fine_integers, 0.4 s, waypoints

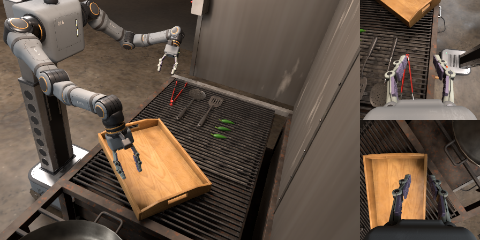R 740 -430 162, 41 -10 -91, -58 -80 -17, 46. L 526 281 173, 10 -72 -68, -99 -14 0, 66. Camera 1083 -987 869, -26 76 -59, 91 40 11
74023,-43018,16237,-28678,9907,-6671,4591,52598,28141,17336,18749,-16282,8127,6599

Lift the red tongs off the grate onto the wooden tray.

74001,-42998,8915,-28677,9905,-6670,4593,52617,28165,9880,18742,-16296,8141,6599
